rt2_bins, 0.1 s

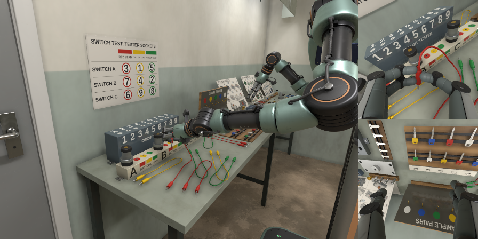R 428 -292 223, 42 -15 -89, -6 98 -19, 126, tips 0 -75 146, 12 74 147, -12 74 147. L 527 410 117, 81 -28 -51, -49 -80 -34, 4, tips 0 11 129, 12 -10 131, -12 -10 130. Base. Camera 41 1017 420, 57 -77 -28, -81 -59 1

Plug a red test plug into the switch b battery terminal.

0 128 128 128 128 128 128 0 128 128 128 128 128 128 128 128 128 128 123 131 121 116 141 255 128 128 128 128 128 128 128 128 128 128 128 128
